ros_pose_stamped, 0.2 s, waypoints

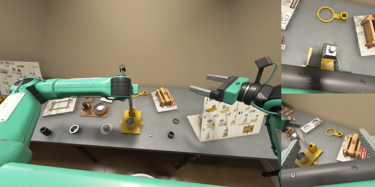R 480 -208 430, 69 64 -33, 67 -74 -1, 110. L 558 106 285, 68 2 -73, 2 -100 0, 20. Base. Camera 136 7 703, 69 6 -72, 9 -100 0
right_pose: {position: {x: 0.4797, y: -0.2082, z: 0.4297}, orientation: {x: -0.763, y: -0.292, z: -0.536, w: 0.214}}
right_gripper: {position: 0.1100}
left_pose: {position: {x: 0.5579, y: 0.1061, z: 0.2847}, orientation: {x: -0.931, y: -0.011, z: -0.364, w: 0.004}}
left_gripper: {position: 0.0199}
base: {forward: 0.0000, left: 0.0000, turn_left: 0.000}

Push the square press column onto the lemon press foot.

right_pose: {position: {x: 0.4792, y: -0.2082, z: 0.4298}, orientation: {x: -0.763, y: -0.292, z: -0.536, w: 0.214}}
left_pose: {position: {x: 0.5745, y: 0.1058, z: 0.2840}, orientation: {x: -0.931, y: -0.010, z: -0.365, w: 0.004}}
left_gripper: {position: 0.0000}
